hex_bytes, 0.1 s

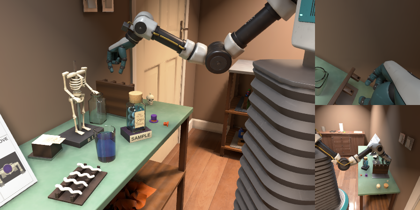R -164 247 1080, -7 99 -12, -90 -1 44, 14, tips 15 26 125, 15 68 126, 6 44 74, -10 40 66, -21 39 60. Base. Camera 427, 1 34 94, 100 -2 0

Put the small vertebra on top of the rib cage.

72D8338B880D7F27E8D90800800800800800800800800800800800800800800800800800800
